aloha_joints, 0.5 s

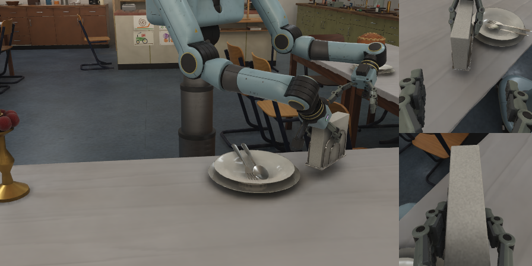R joints 26 -1 62 45 -85 -88, 525 -62 108, 5 72 -69, 100 -8 -1, 49. L joints 28 7 63 61 -93 -92, 521 112 158, 0 -82 -57, -100 0 0, 104. Torso joints 564. Camera 923 -1138 518, -59 73 -34, 78 62 0
[0.481, 0.115, 1.101, 1.068, -1.617, -1.604, 1.00, 0.451, -0.024, 1.085, 0.791, -1.479, -1.534, 0.47, 0.564]

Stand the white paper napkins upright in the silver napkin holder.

[0.481, 0.137, 1.109, 1.090, -1.633, -1.600, 1.00, 0.355, 0.113, 1.304, 0.870, -1.336, -1.218, 0.39, 0.564]
